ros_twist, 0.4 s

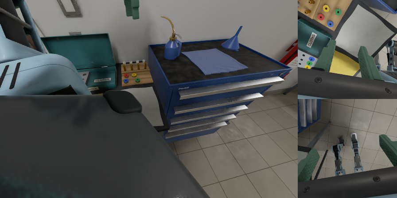R 499 -117 345, 1 0 -100, 0 -100 0, 110. L 386 451 334, 1 1 -100, -9 -100 -1, 42. Base. Head 54 49. Camera 177 64 394, 38 54 -75, 81 -58 0

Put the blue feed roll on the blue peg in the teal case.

right_twist: {linear: {x: 0.000, y: 0.000, z: 0.000}, angular: {x: 0.00, y: 0.00, z: 0.00}}
right_gripper: {position: 0.110}
left_twist: {linear: {x: -0.029, y: 0.059, z: -0.166}, angular: {x: 0.00, y: 0.00, z: -0.24}}
left_gripper: {position: 0.042}
cmd_vel: {linear: {x: 0.000, y: 0.000}, angular: {z: 0.000}}
head: {pan: 0.00, tilt: 0.00}
